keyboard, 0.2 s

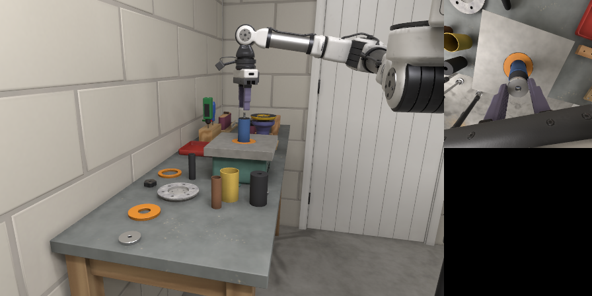R 76 129 1030, 0 100 0, -28 0 96, 34. Base. Camera 377, 0 26 97, 100 0 0

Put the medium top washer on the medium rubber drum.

> d1 w1 x10
